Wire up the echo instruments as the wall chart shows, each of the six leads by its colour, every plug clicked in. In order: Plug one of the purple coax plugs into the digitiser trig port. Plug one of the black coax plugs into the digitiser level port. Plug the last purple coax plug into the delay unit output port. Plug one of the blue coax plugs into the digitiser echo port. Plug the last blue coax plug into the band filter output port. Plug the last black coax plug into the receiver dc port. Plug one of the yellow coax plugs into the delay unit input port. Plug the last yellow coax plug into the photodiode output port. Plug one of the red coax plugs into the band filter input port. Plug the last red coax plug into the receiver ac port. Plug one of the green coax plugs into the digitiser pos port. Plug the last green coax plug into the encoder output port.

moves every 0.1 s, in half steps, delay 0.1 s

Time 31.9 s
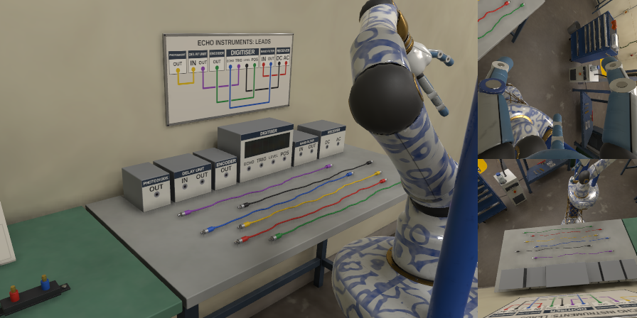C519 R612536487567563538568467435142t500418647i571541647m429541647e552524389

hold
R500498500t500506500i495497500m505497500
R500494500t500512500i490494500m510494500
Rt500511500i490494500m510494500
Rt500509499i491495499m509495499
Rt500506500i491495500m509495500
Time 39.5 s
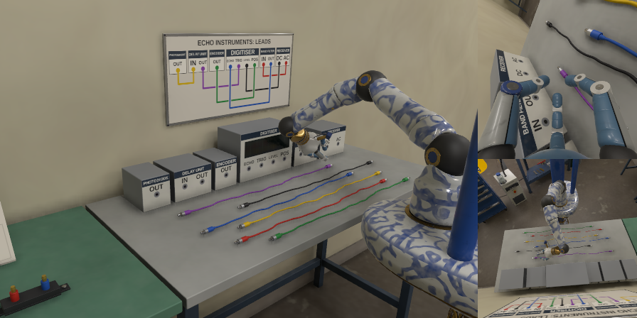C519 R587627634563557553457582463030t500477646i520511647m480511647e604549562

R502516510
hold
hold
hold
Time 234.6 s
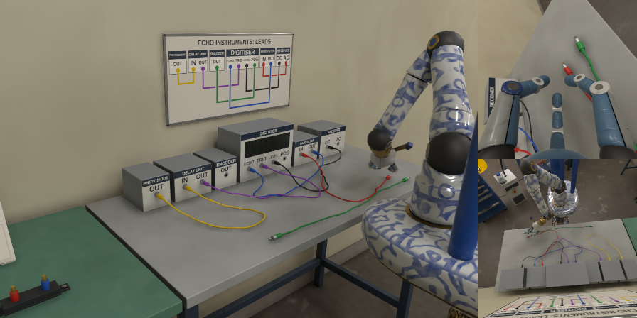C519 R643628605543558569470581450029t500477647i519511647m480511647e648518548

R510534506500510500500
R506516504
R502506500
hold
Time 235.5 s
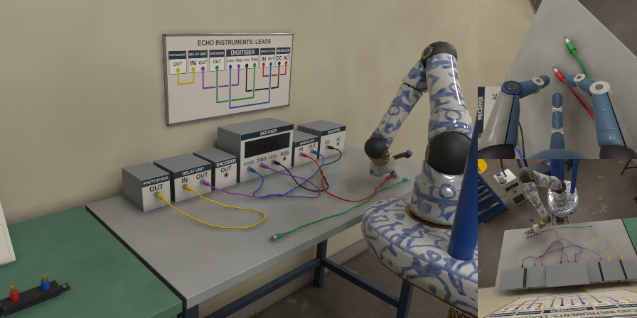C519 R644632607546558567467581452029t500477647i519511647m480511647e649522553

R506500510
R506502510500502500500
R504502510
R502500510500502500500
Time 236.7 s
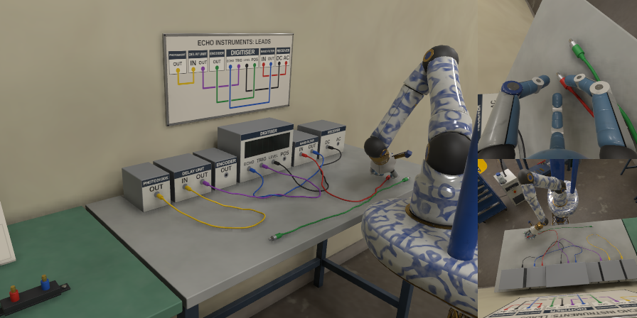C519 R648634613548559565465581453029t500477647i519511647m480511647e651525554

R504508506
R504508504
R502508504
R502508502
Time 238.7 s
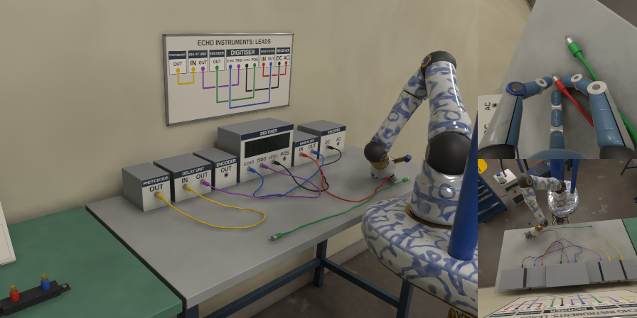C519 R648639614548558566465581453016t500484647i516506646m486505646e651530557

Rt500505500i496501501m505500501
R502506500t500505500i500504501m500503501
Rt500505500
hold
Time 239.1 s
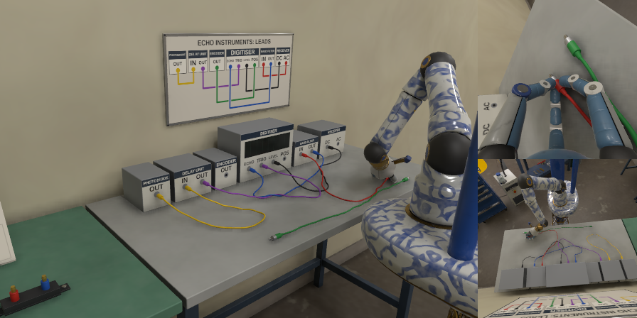C519 R648639614548558566465581453010t500489647i514504646m487503646e651530557

Rt500504497i492500498m509499497
Rt500509494i486496494m516495493
Rt500514491i479492489m522491488
Rm520492488
Rm520493488
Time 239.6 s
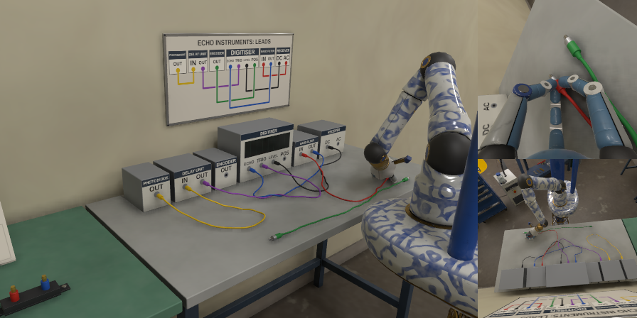C519 R648640614548558566465581453006t500491645i513503645m489502646e651530558

Ri481494489
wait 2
R500500500
R500496500
R498480498
R494460496500498500500t500511494
R486440499500492500500
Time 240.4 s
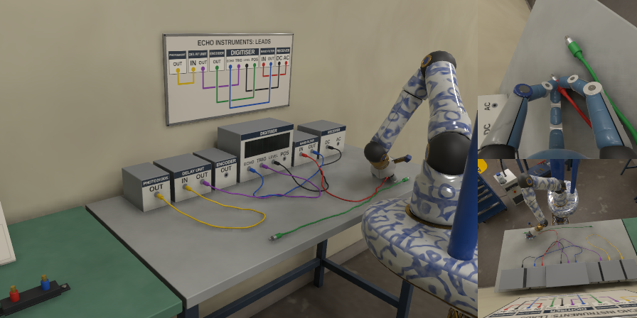C519 R648637614547559566465581453005t500493644i513503646m489503646e651526555

R476426501500486500500
R470422511498480498500t500509495i480493488m521493487
R467424528498470496500
R474442545500464494500
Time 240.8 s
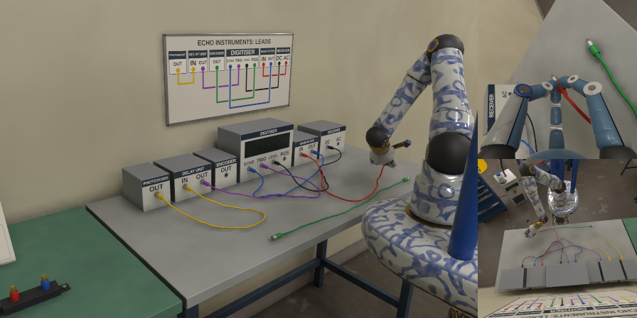C519 R642621615539559571473581448005t500493645i513504646m489503646e649513543

R479464559500462494500
R485484567500464492500
R487494571500462490500
R489500575500462490500
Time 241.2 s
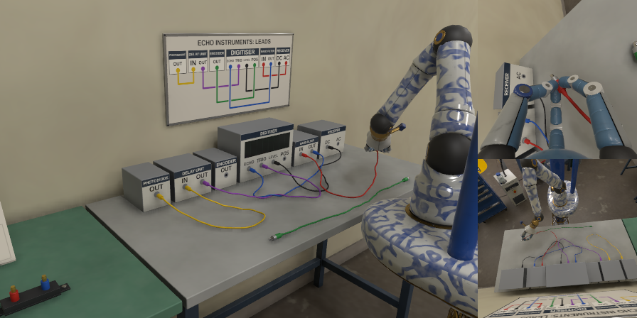C519 R637614629522557579493582443005t500493644i513503646m489503646e651512541

R491502574502462492500
R489502575502462492500
R491500574502462492500
R491502576504462492500t500508496i479494488m522494487
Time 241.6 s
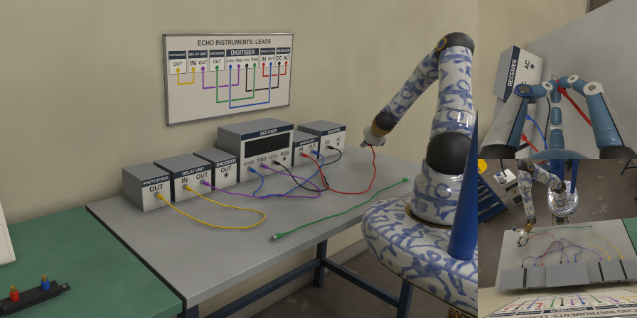C519 R634614645503557582515581444005t500493644i513503646m489503646e657518546

R489504575504462492500
R489508575504460492500
R487514575506462492500
R489524573506464492500
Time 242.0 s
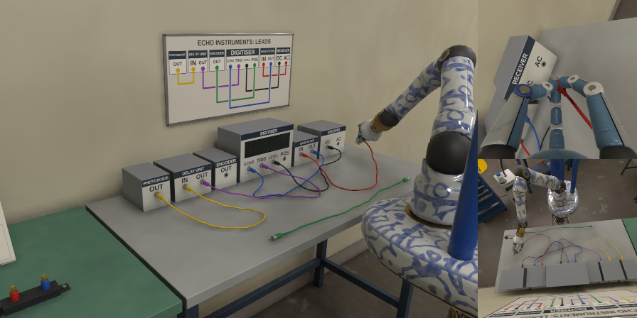C519 R631615662483556581536580452005t500493645i513504646m489503646e665530553

R487536567506466492500
R489548557506470492500
R488554545506476494500
R489550533504482496500
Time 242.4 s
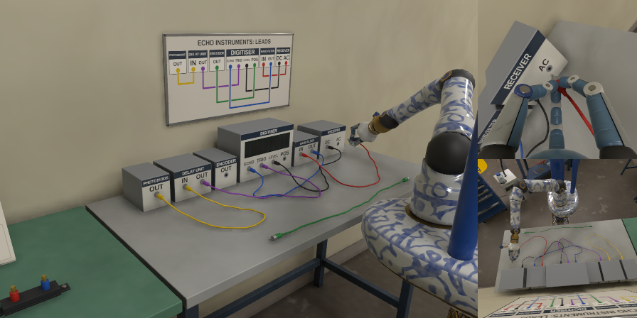C519 R628623676468555577551579465005t500493645i513504646m489503646e670550561

R493540522502488498500
R495524512502494500500
hold
hold
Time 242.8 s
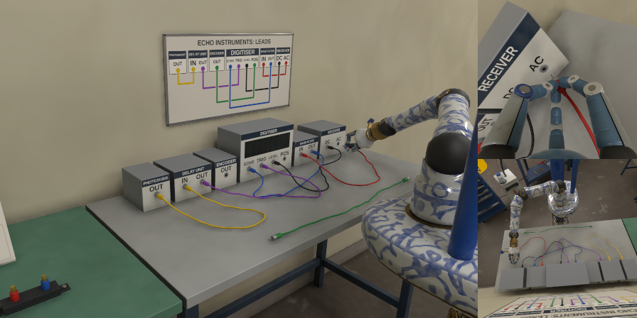C519 R626629680463554575555578471005t500493645i513504646m489503646e671559563

hold
Ri478495488m522494487
R498500502502500500500
R494498504504498502500t500507496
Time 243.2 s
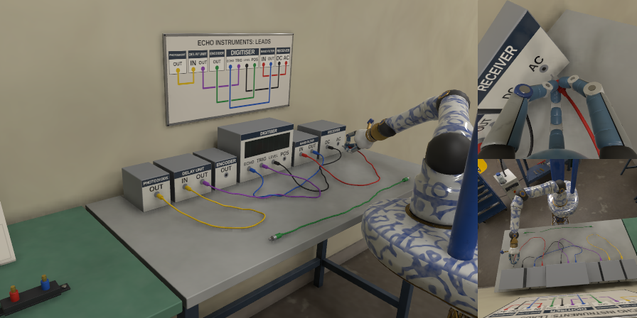C519 R626629680463554576555579471005t500493645i512504646m489503646e671559563

R492496504504498504500
R492496504504498504500i478494487m523495486
R492496506504496502500t500506497
R492498506
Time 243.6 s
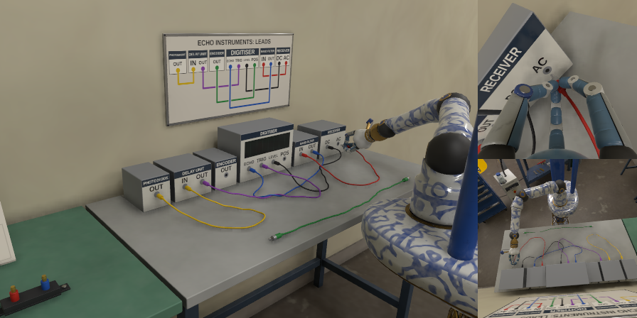C519 R624628681461551577554580474005t500493645i512504646m489503646e672562563

R492500506
R494500506
R494500506i478495487
R494498506
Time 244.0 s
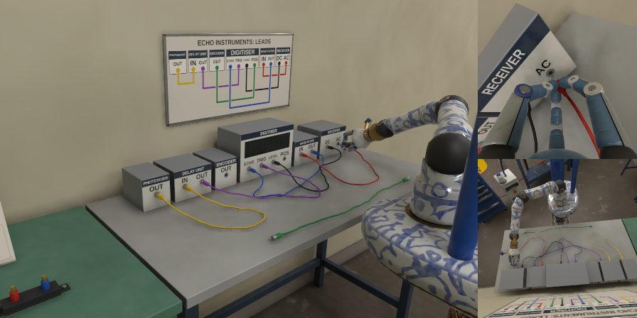C519 R623628683460550577554581475005t500493645i512504646m489504646e671564564

R494498506
R494500506
R496500506
R494500506
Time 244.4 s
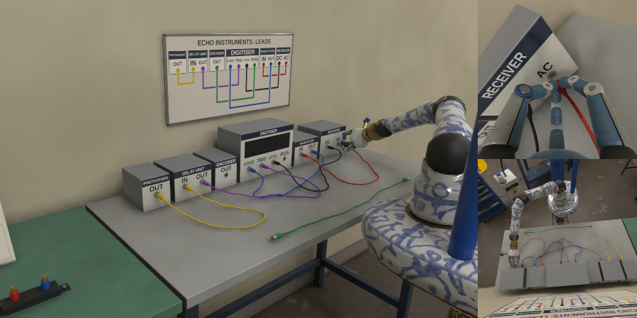C519 R622628684460550577554581475005t500493645i512505646m489504646e669564565

Rm524494486
Rt500505498
hold
hold
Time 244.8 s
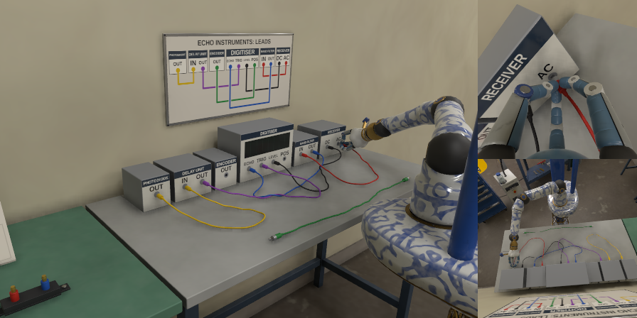C519 R622628684460550577554581475005t500494645i512505646m489504646e669564565

R494500504m524494485
R490500508
R488500511t500504498i477494487
R489502513
R487502515
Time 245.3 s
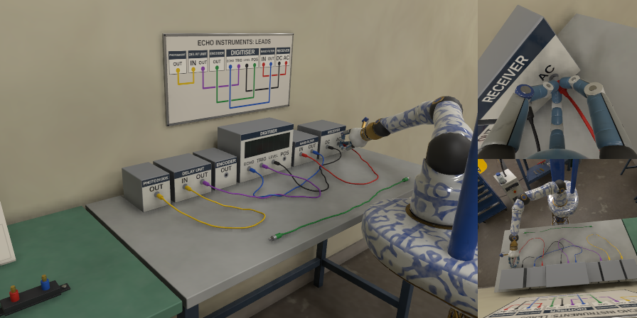C519 R621628685460550577554581475005t500495644i512506646m489505646e667565566

R485502517
hold
Rt500509494i482490489m520489488
R494504504
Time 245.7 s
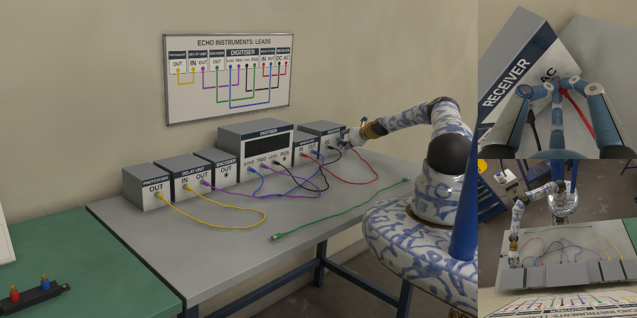C519 R620628686460550577554581475005t500495644i512506645m489506646e666565566

R498504500502500502500t500508495
R502504498i481491489m520491488
R502502496i481492489
hold
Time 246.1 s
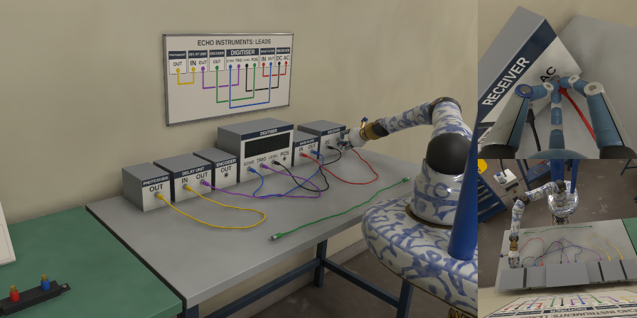C519 R620628686460549577553581476004t500495644i513504646m489504646e668565566

hold
Rt500507496i485495492m515494492
Rt500502499i495498498m505498498
Rt500499500i501500500m499500500
Rt500499500i501501500m499501500
Rt500499499i501501499m499501499
Rt500498499i501502499m499502499
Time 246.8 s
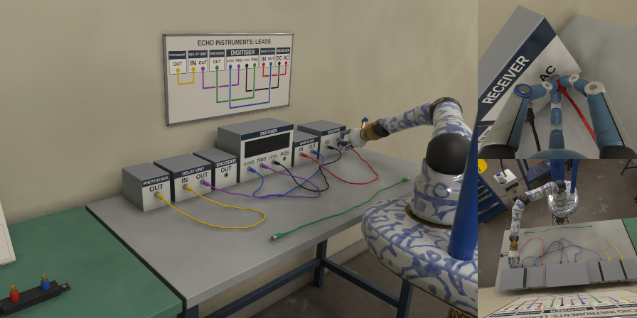C519 R620628685460549577553581476009t500492644i515505646m487504646e668565566

Rt500498500i502502500m498502500
Rt500498500i502502500
R502498498t500496500i503502500m497502500
R509492488t500489501i505505500m494504500
R519484477498502500500t500489502i504504501m495505500
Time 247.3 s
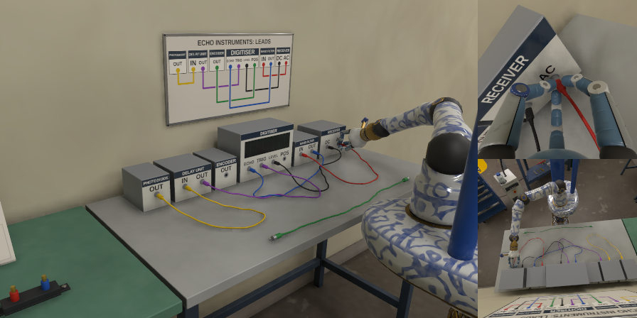C519 R621628685460549577553581476016t500488644i518507645m485506646e669564565

R525466469496510504500i501503501m496504501
R528450465496518508500t500496501
R530444457496526510500t500498501
R528446449494532510500
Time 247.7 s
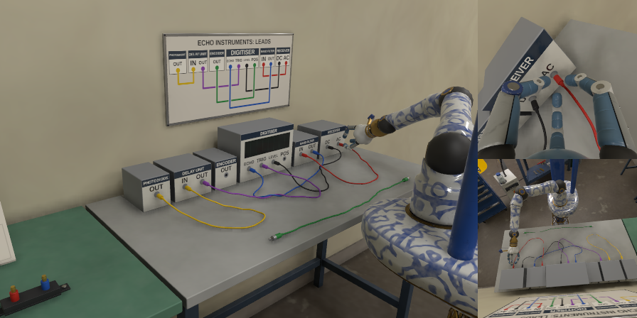C519 R627620678465549580547583469029t500478646i520511646m480511647e673549559

R525460441494536510500
R523476433494538508500i500501500e458406466
R523490427494538506500
R520496423494538506500
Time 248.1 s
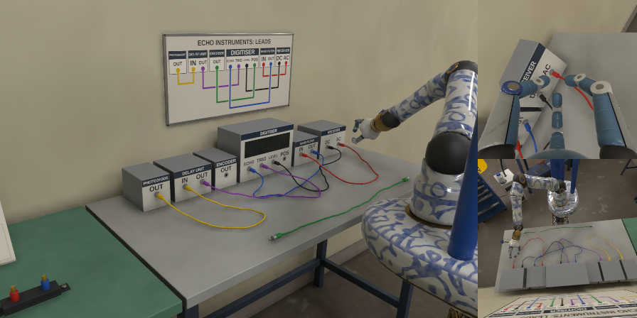C519 R633613664484550585531584456029t500477647i520511646m480511647e667529551

R520502421494540506500
R518504421494538506500
R518504421496538506500
R520502421496538506500
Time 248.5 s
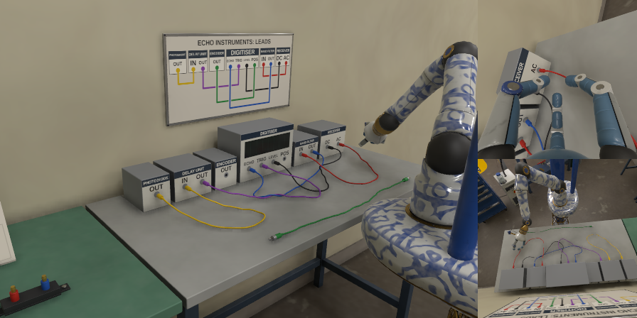C519 R637613647505553585512584447030t500477647i520512646m480511647e660519545

R518504421496538504500
R516504423496538504500
R518504423496540506500
R518504421498540508500
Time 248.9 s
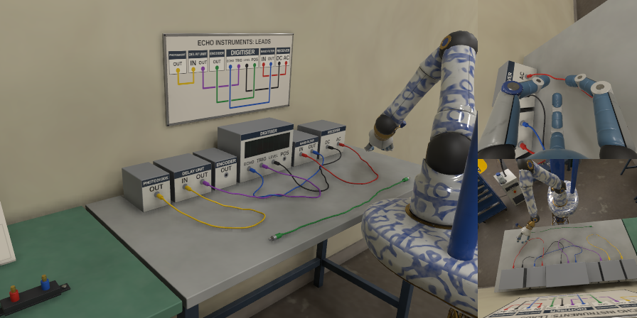C519 R643614629526555580493583445030t500477647i520512646m480511647e654513541

R516504421498538508500
R517504425498538506500
R519508427498540506500
R521516433500540506500
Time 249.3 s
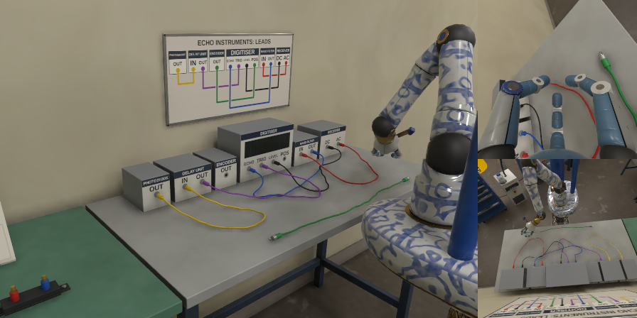C519 R647615612544557569473582449030t500477647i520512646m480511647e650510538

R524530447500538504500
R526544465500534504500
R523554487500528502500
R520556505500522500500
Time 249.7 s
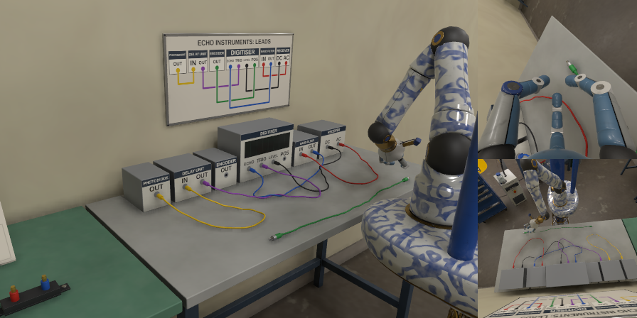C519 R653622601558559557458581459030t500477647i520512646m480511647e649516546

R517548511498514500500e510550544
R510534510500508500500
R506518504500504500500
hold
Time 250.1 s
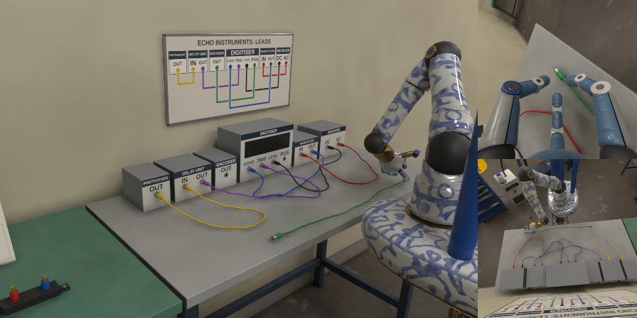C519 R657632603563559550454581463030t500477647i520512646m480511647e651524553

hold
hold
R502500502
R504500506
R506500508
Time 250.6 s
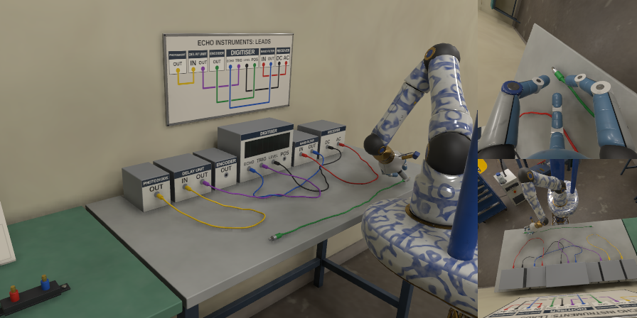C519 R657632603563559550454581463030t500477647i520512646m480511647e651524553

R508500508500498500500
R508500508
R506500508502498500500
R506502508
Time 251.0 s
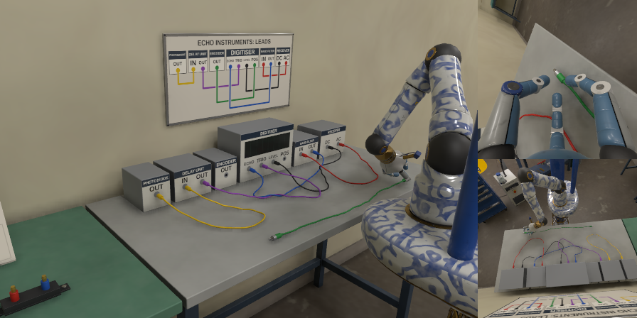C519 R659632605563559551455581462030t500477647i520512646m480511647e652524553

R508502508
R508500508500498502500
R508502506
R506502506500498500500
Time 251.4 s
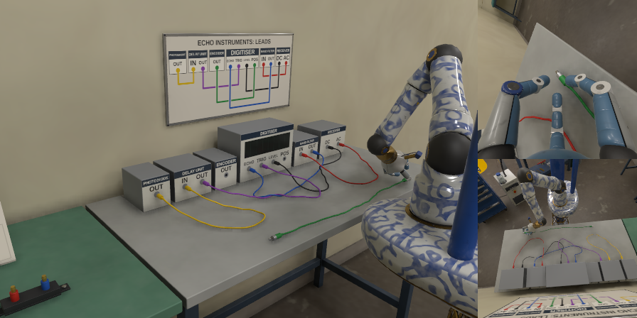C519 R660633607562559552455581462030t500477647i520512646m480511647e653524553

R506504508
R506506506
R506506506
R506506506
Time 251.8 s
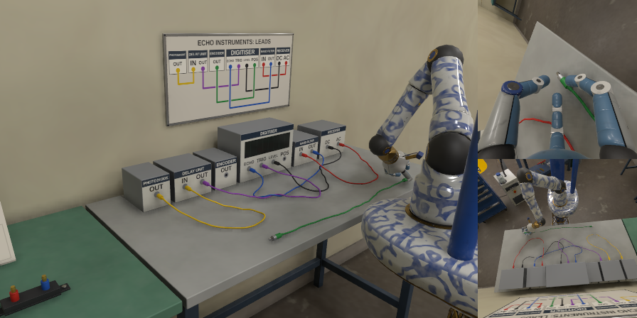C519 R662634608562559552455581462030t500477647i520512646m480511647e654525553

R506508504
R504510502
R504508504
R504508504
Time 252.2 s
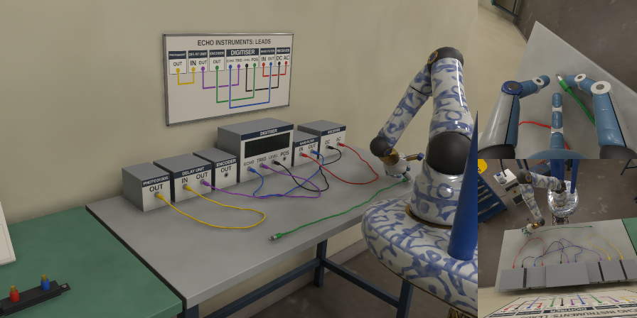C519 R663636609562559552455581462030t500477647i520512646m480511647e655527554

R502508502
R500508500
R500508500
R500508500
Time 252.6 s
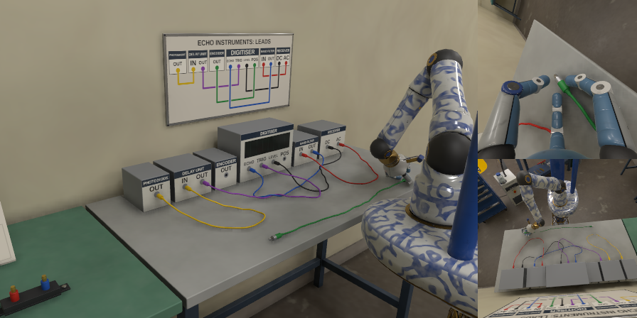C519 R663638609562559552455581462030t500477647i520512646m480511647e655528555

R500506500
R500498500m500502500
Ri500502501
hold
